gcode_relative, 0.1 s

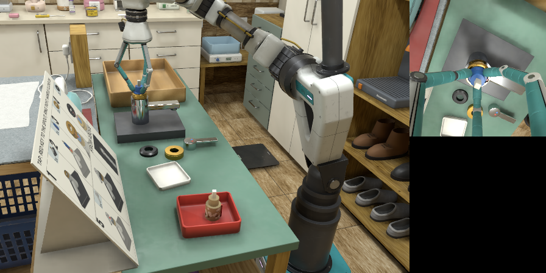R 576 -191 146, 0 0 -100, -100 -3 0, 22, tips 0 -18 198, 15 8 199, -16 8 199. Base. Camera 597 908 585, -18 -86 -48, -98 18 5

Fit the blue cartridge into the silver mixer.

G91 G1 X-0.8 Y0.8 Z11.7 A0.0 B0.0 C0.0 S26.3
